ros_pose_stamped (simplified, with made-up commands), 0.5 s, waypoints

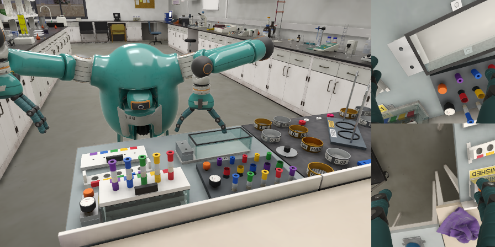R 553 -316 237, 1 0 -100, 0 100 0, 126, tips 0 -75 146, 12 74 147, -12 74 147. L 398 226 119, 0 1 -100, 29 96 1, 126, tips 0 88 138, 12 -87 139, -12 -87 139. Camera 1217 45 527, -90 14 -41, 15 99 1
right_pose: {position: {x: 0.5534, y: -0.3159, z: 0.2367}, orientation: {x: -0.001, y: 1.000, z: 0.001, w: 0.003}}
right_gripper: {position: 0.1261}
right_thumb: {thumb_x: 0.0000, thumb_y: -0.0749, thumb_z: 0.1456}
right_index: {index_x: 0.0115, index_y: 0.0736, index_z: 0.1467}
right_middle: {middle_x: -0.0115, middle_y: 0.0736, middle_z: 0.1467}
left_pose: {position: {x: 0.3979, y: 0.2258, z: 0.1190}, orientation: {x: -0.146, y: -0.989, z: -0.004, w: 0.002}}
left_gripper: {position: 0.1261}
left_thumb: {thumb_x: 0.0000, thumb_y: 0.0876, thumb_z: 0.1379}
left_index: {index_x: 0.0115, index_y: -0.0867, index_z: 0.1388}
left_middle: {middle_x: -0.0115, middle_y: -0.0867, middle_z: 0.1388}

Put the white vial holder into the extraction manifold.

right_pose: {position: {x: 0.5531, y: -0.3157, z: 0.2370}, orientation: {x: -0.001, y: 1.000, z: 0.001, w: 0.003}}
left_pose: {position: {x: 0.4202, y: 0.1549, z: 0.1144}, orientation: {x: -0.485, y: -0.875, z: -0.003, w: 0.002}}
left_gripper: {position: 0.1164}
left_thumb: {thumb_x: 0.0000, thumb_y: 0.0625, thumb_z: 0.1478}
left_index: {index_x: 0.0115, index_y: -0.0674, index_z: 0.1464}
left_middle: {middle_x: -0.0115, middle_y: -0.0674, middle_z: 0.1464}
